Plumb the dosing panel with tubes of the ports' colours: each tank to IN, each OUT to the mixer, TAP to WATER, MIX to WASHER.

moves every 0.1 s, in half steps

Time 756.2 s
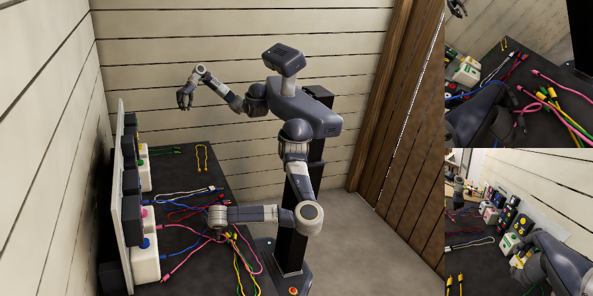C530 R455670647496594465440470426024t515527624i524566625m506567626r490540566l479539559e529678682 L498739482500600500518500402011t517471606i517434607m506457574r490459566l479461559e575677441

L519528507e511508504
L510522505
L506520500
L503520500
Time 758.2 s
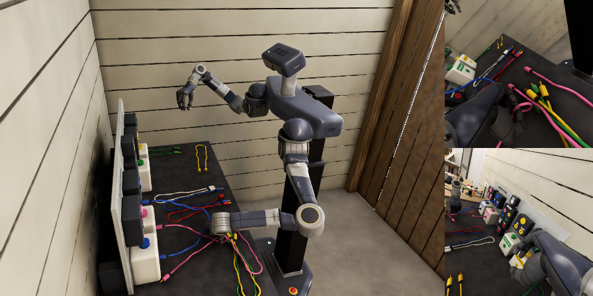C530 R455670647496594465440470426024t515527624i524566625m506567626r490540566l479539559e529678682 L502748483500600500518500402000t518463607i519449608m506457574r490459566l479461560e576681442

Lt500496499
Lt500495500
hold
L503496500t500494499
L503492500t500494499
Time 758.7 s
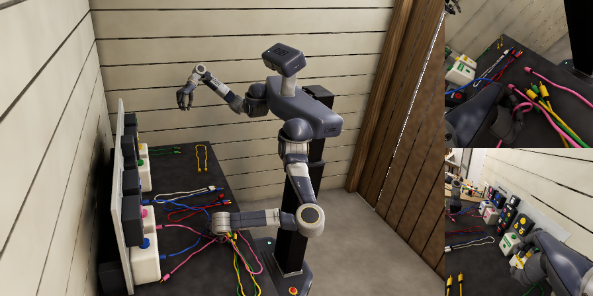C530 R455670647496594465440470426024t515527624i524566625m506567626r490540566l479539559e529678682 L502747483500600500517500402000t517460608i519449608m506457575r490459566l479461560e576681442

L502486499t500493498
L502484499t501496498i500501499
L502486499t501496496i500504497m500500499r500500499l500500499
L502488499t502494496i501506496m500500497r500500497l500500497
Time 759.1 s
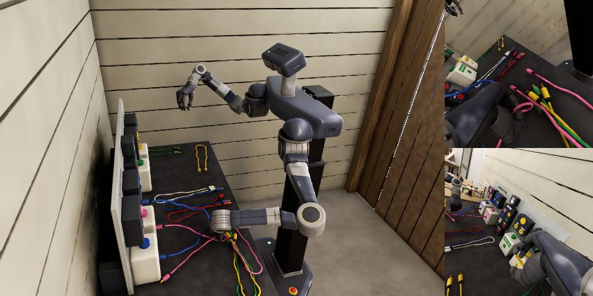C530 R455670647496594465440470426024t515527624i524566625m506567626r490540566l479539559e529678682 L502745483500600500518500402000t517459607i519448609m506456574r490459566l479461559e577680442

hold
Lm500500497r500500497
L501500502m500500497r500500497l501500498
Lm500500497l501500498
Lm500500497r500500497l500500498
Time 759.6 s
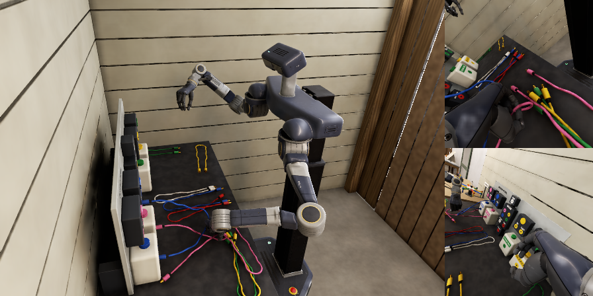C530 R455670647496594465440470426024t515527624i524566625m506567626r490540566l479539559e529678682 L502744483500600500518500402000t517459607i519449608m506456570r490460562l479461556e577679442

Lm500500497r500500497l500500498
Lm500500497l500500498
L506500495m500500497r499499498l500499498
L512500490500502500500
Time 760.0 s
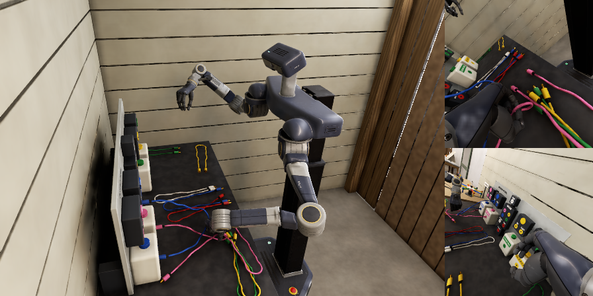C530 R455670647496594465440470426024t515527624i524566625m506567626r490540566l479539559e529678682 L502744483500600500518500402000t517459607i519449608m506456567r491460559l479460554e577679442

L523498478499506498500m500499498l500499499
L534498463499510498500r500499499l500499499e520486496
L545500454500512500500e529484497
L549502450500514500500r500499499
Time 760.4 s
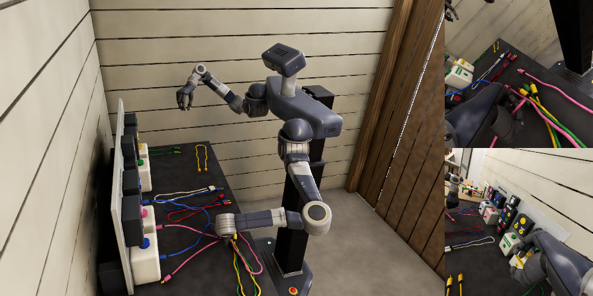C530 R455670647496594465440470426024t515527624i524566625m506567626r490540566l479539559e529678682 L509744476500600500511500401000t517459607i519449608m507455564r490458557l478459552e582677441

L549504447500514500500
L551506449500514500500
L554510449500514500500e525490502
L558514448500514497500t501495497e525488502
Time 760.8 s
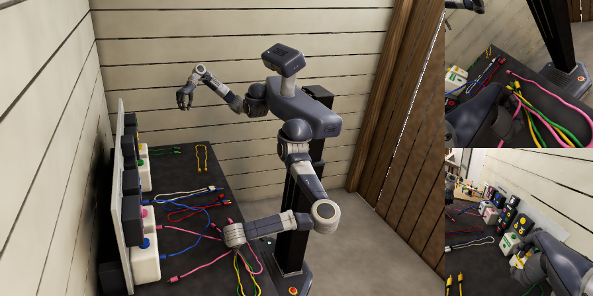C530 R454670647496594465440470426024t515527624i524566625m506567626r490540566l479539559e529678682 L518745465499600500501500400000t517458607i519447609m507455564r490458557l478459552e589676442

L558518451500512497500t501497498i501505497m500500501r500500501l500500501e521494503
L556522455499512498500t500503499i500499498m500500502r500500502l500500502e517498504
L551522461497510497500t500507499i500497498m500501507r500502506l501502505
L543520471497508497500t499517501i499490498m500501509r500501505l501502506
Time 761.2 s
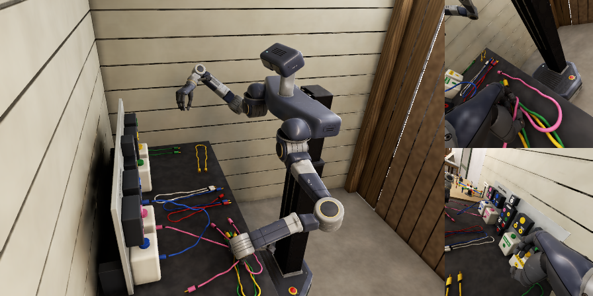C530 R454670648496594465440470426024t515527624i524566625m506567626r490540566l479539559e530678682 L525749457499600501496501400000t518459606i517438611m507456567r490459560l478459554e592675443

L534516481t499526500i499484496
Lt498524499i499486495r500500502l500501503
Lt499519499i500492496r500500502
Lt498510498r500500502
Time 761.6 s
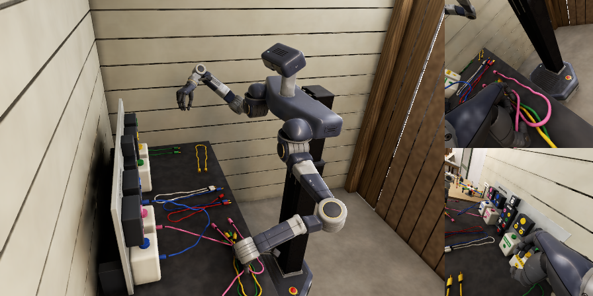C530 R455670647496594465440469426024t515527624i524566625m506567626r490540566l479539559e530678682 L528751455500600500496500400030t517483606i515419607m507456574r490459564l478461559e593676443

L504496502t500498498i501504500
L499490508t500491498i501509501m500500497r500500499l501499498
L493484514r500500497
L486480520t500495499m500500497l501499497
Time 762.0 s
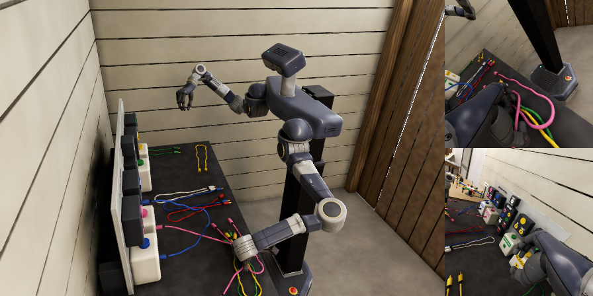C530 R455670647496594465440470426024t515527624i524566625m506567626r490540566l479539559e529678682 L527749456500600500495500400028t516482606i516421607m507456572r490459564l479461558e593675443

L483480520m500500497r500500497
L486486515t500497500i500503500m500500497r500500497l500500498
L492492509m500500497l500500498
Lm500500497r500500497l500500498
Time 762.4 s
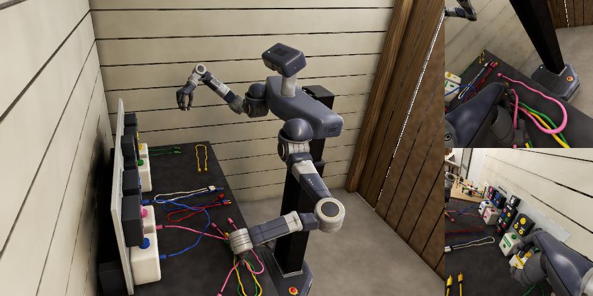C530 R455670647496594465440470426024t515527624i524566625m506567626r490540566l479539559e529678682 L524746460500600500494500400022t516478606i516426607m507456568r490459560l479460555e591675442

Lr500499498l500499498
Lm500500499r500499500l500499499
Lm500500501l500500501
Lt500500501i500500502m500500502
Lt501505509i500493511m499501513r500500501
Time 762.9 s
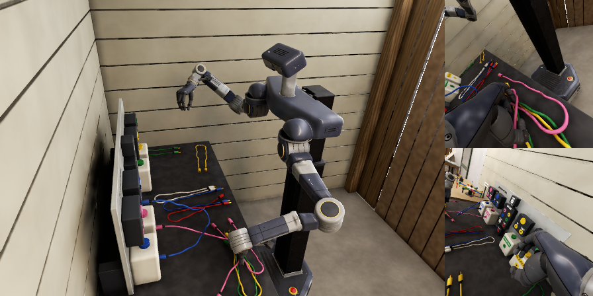C530 R455670647496594465440470426024t515527624i524566625m506567626r490540566l479539559e529678682 L524746460500600500493500400021t516477606i516426607m507456567r490458560l478460554e590675442

Lt503515516i502480517m498490538r500500502l501500501
Lt500526516i506472514m499462553r500502503l501500502
Lt497528509i505479506m500445544r500502504l501501503
Lt498521501i506490500m501448520
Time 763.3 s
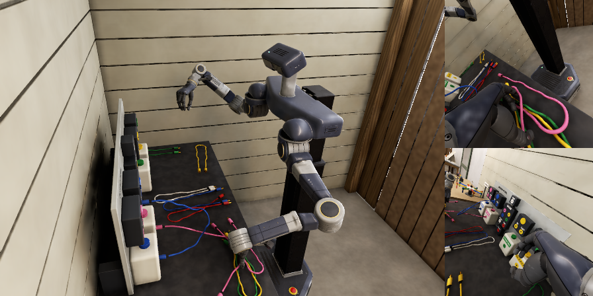C530 R455670647496594465440470426024t515527624i524566625m506567626r490540566l479539559e529678682 L524746460500600500494500400063t518497624i519400625m505437615r490460562l479460556e590675442

Lt498510499i504497499m502469503r500500502l500501502
Lt499504499i504497499m501479498r500500502l500500502
Li504495498m501486498
Lr500499501
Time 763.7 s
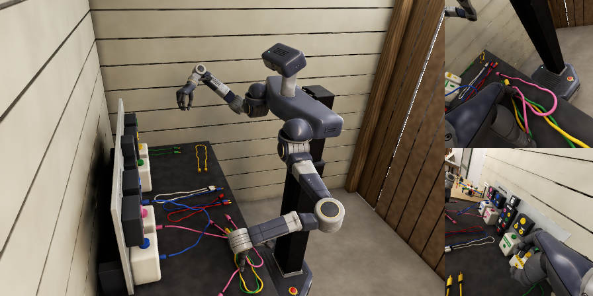C530 R455670647496594465440470426024t515527624i524566625m506567626r490540566l479539559e529678682 L524746460500600500494500400096t515512623i523396625m506391625r490460566l479461559e590675442

L503496500i503495498
L501490502
L501478502m500503501e498484494
L500464503i501495498m500506501
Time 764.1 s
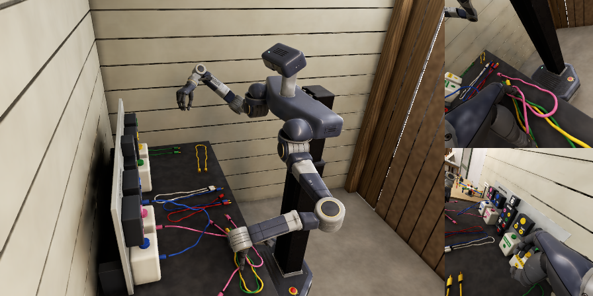C530 R455670647496594465440470426024t515527624i524566625m506567626r490540566l479539559e529678682 L524743460500600500494500400096t515512623i525395624m507387624r490460566l479461560e591673442

L498456504m500506501
L498454504m500504501
L500460503
L500472503i500498499
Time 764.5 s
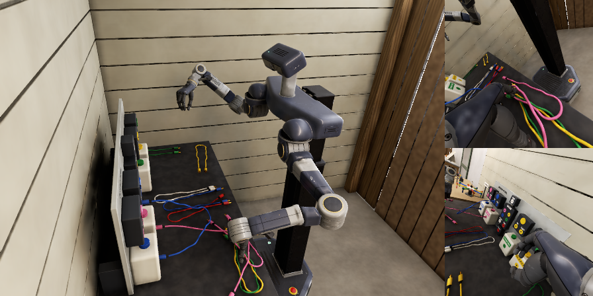C530 R455670647496594465440470426024t515527624i524566625m506567626r490540566l479539559e529678682 L523734461500600500494500400096t515512623i525393624m507393625r490460566l479461560e591669441

L501484502
L502492499
Li500497499
hold
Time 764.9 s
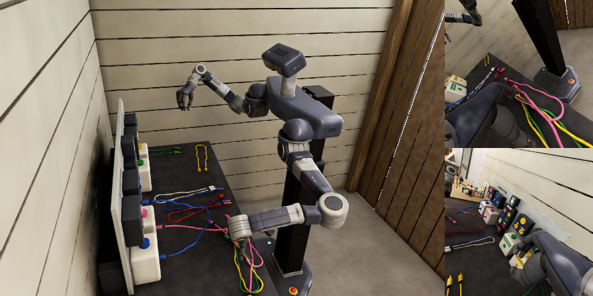C530 R455670647496594465440470426024t515527624i524566625m506567626r490540566l479539559e529678682 L523732461500600500493500400096t515512623i524395624m507394625r490460566l479461560e591668441

hold
hold
hold
L501496502t500499501i500502501m500502500
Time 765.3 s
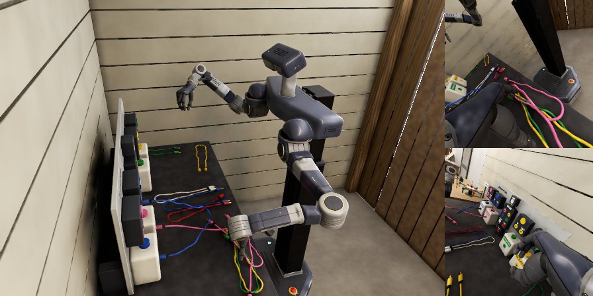C530 R455670647496594465440470426024t515527624i524566625m506567626r490540566l479539559e529678682 L523732461500600500493500400096t515512623i524391623m507394625r490460566l479461560e591668441

L497484503t500499500i500503501e493486495
L494468502t500498501i500505502m500503500e492478494
L488450505500494500500t500493502i500505502m500504500e495474494
L485436505500484500500t500497501m500503500e499472496
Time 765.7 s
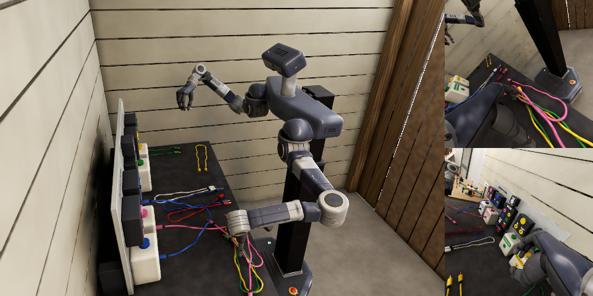C530 R455670647496594465440470426024t515527624i524566625m506567626r490540566l479539559e529678682 L521725461500600500495500400096t515509624i523396625m507397625r490460566l479461560e590664440

L486434502502474499500t500494502i500504501e510478499
L489442502502468499500t500499500i501502500m500501500e517476501
L490452501502464499500t500495501i500501500m500503500
L493460498502462499500t500500499i501501500
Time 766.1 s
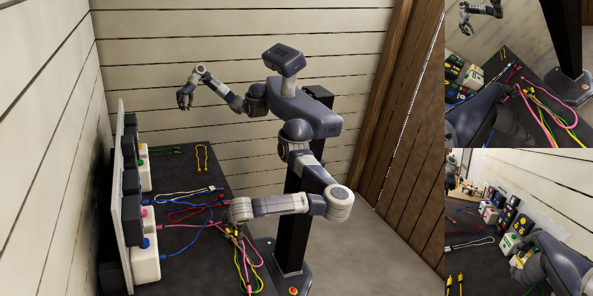C530 R455670647496594465440470426024t515527624i524566625m506567626r490540566l479539559e529678682 L518712462502600500518500402090t515505625i524400626m506399625r490460566l479461560e594659440

L493464495500462500500t500497501
L495466497500462500500t500502500i500502500m500502500e525482508
L496466495503462500500t500500501i499500500e529480509
L496468495503464500500t500494501i499503501m500505500r500500498l500500498e526480509
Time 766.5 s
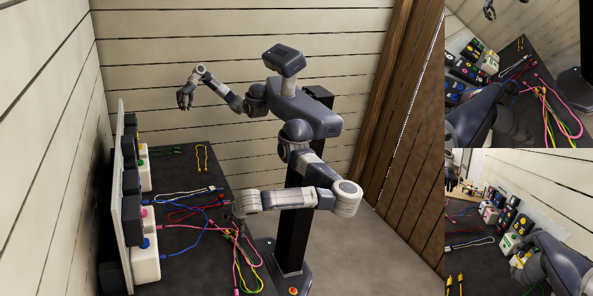C530 R455670647496594465440470426024t515527624i524566625m506567626r490540566l479539559e529678682 L516706461502600501543500410087t515504625i524402626m506402625r490460566l479461560e600655442

L498470494502464499500t500500499i500502499m500502500r499500500l500500501
L498472494502462499500m500502500r500500501l500500501
L498474494500462500500i501501499m500501500l500500501
L499476493500462500500t500500499i500503500m500502500
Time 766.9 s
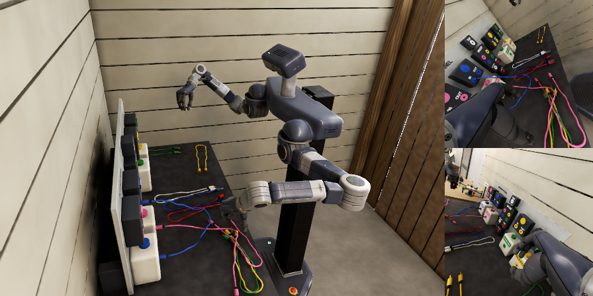C530 R455670647496594465440470426024t515527624i524566625m506567626r490540566l479539559e529678682 L515699460502600503569501428083t515503625i524404625m506405625r490460566l479461560e606652444

L501476492500462500500t500497500i500503500m500502500e526474515
L499478490503464500500i500502500e526472515
L501480492503464500500t500490501i500505501m500505500r500500498l500500498
L501480492501462502500t500496500i500503500m500503500r499500500l501500500
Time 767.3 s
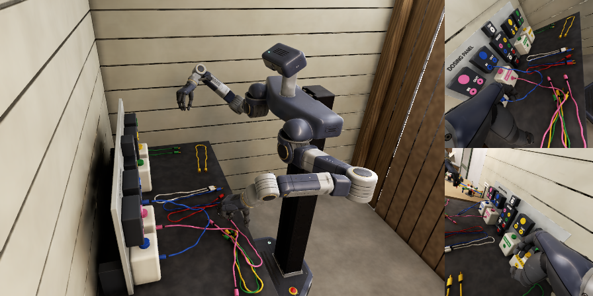C530 R455670647496594465440470426024t515527624i524566625m506567626r490540566l479539559e529678682 L514694458501600505587501451076t515499625i524408626m506408625r490460566l479461559e611646448

L499480490500462500500
L501484492502464499500t500500499m500502500e516528507
Re500500500 L502486490503464500500t500491500i500504500m500506499r500500498l500500498e507584499
L502486487501462502500t500499500i500501500m500501500r501500500l499500500e500592500
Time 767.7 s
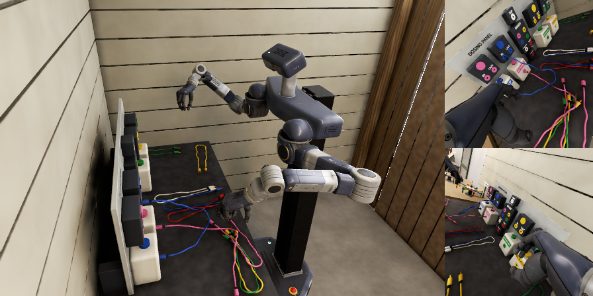C530 R455670647496594465440470426024t515527624i524566625m506567626r490540566l479539559e529678682 L514690456500600506597502477068t515494625i524411625m506412625r490460566l479461559e615652450

L502488487500462500500t500495500i500505500m500503500r500500499l500500499e496568501
L504490489502462499500t500501500i500502500r500500501l500500501e500544503
L502490490503462500500t500494500i500503500m500504500l501500500e497530503
L502490490501462502500t500499500m500502500l500500501e497522503
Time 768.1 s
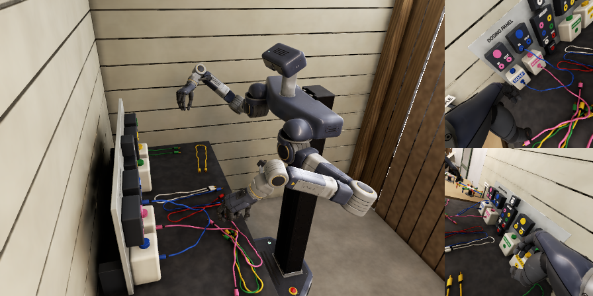C530 R455670647496594465440470426024t515527624i524566625m506567626r490540566l479539559e529678682 L514688453498600507600502506061t515491625i523415625m506415625r490460566l479461559e614664450

L504492489500462500500t500495500i500503500m500503500l501500500e497512500
L505494488500462500500t500500499e497506500
L504496489501464502500t500495500i500503500m500504500r500500499e487518498
L504496489501464502500t499500500m500502500r500500501e480534496
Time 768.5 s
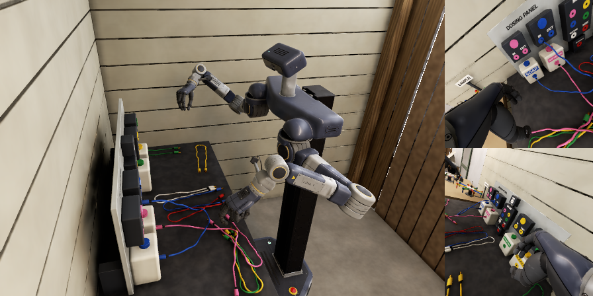C530 R455670647496594465440470426024t515527624i524566625m506567626r490540566l479539559e529678682 L514686450495600506594502534054t515488624i523418625m506418625r490460566l479461559e613667450

L505498488502462499500t500494500i500503500m500503500r500500499e472540492
L505500488500462500500t500501500i501500500m500501500r500500501e465540493
L505502488501462502500t500495500i500503500m500503500r500500499e464542494
L505502488501462502500t500501500i500501500m500501500r500500501e469526492
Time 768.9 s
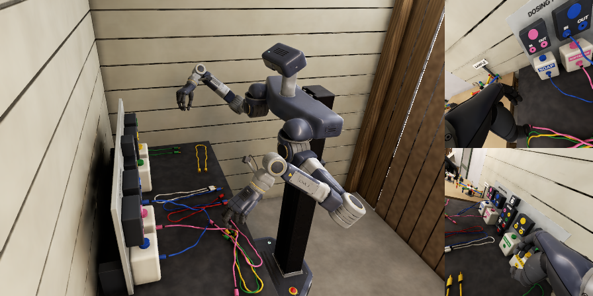C530 R455670647496594465440470426024t515527624i524566625m506567626r490540566l479539559e529678682 L515686448493600506582502557050t515485625i524420625m506420625r490460566l479461559e607676449

L505502488500462500500t500494499i500503499m500503499r500500499
L507504489500462500500t500499500i500503500m500502500r500500501
L507506489501464502500t500494500i500503500m500503500r500500499
L507506486501464502500t500500501i500503500r500500501
